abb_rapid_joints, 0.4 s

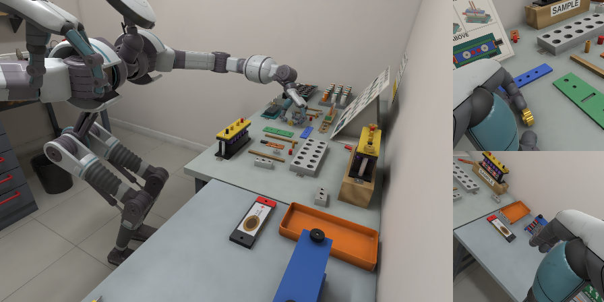R joints 117 125 -39 126 -64 83 -170, 340 -542 1162, 1 0 -100, 100 1 1, 119, tips 21 -14 152, 30 130 154, 6 130 155. L joints 110 57 -75 91 102 -54 1, 813 227 806, -20 -32 -93, -84 54 0, 21, tips 24 -30 133, 25 -87 135, 9 -54 93. Torso joints 269. Base. Camera 733 -971 1296, -16 86 -49, 98 20 2
T_ROB_R: MoveAbsJ [117.5,125.1,-39.0,125.9,-63.8,83.1,-169.6], vmax, fine, tool0;
T_ROB_R: g_MoveTo 119.0;
T_ROB_R: Set_thumb [21.3,-13.6,151.9];
T_ROB_R: Set_index [29.9,129.6,153.6];
T_ROB_R: Set_middle [5.7,130.3,154.5];
T_ROB_L: MoveAbsJ [110.1,56.6,-75.3,91.5,102.3,-53.5,1.3], vmax, fine, tool0;
T_ROB_L: g_MoveTo 20.5;
T_ROB_L: Set_thumb [23.9,-29.6,133.0];
T_ROB_L: Set_index [25.3,-86.9,134.8];
T_ROB_L: Set_middle [8.8,-54.3,92.7];
Set_torso [268.9];
Set_base [0.0,0.0,0.0];

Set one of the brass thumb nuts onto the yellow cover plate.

T_ROB_R: Set_thumb [21.2,-13.5,151.9];
T_ROB_R: Set_index [30.0,129.5,153.6];
T_ROB_L: MoveAbsJ [117.2,57.0,-83.1,103.5,71.2,-55.5,19.6], vmax, fine, tool0;
T_ROB_L: g_MoveTo 20.7;
T_ROB_L: Set_thumb [23.9,-28.9,133.3];
T_ROB_L: Set_index [25.2,-86.9,134.8];
T_ROB_L: Set_middle [8.8,-54.3,92.9];
Set_base [0.0,0.1,0.0];
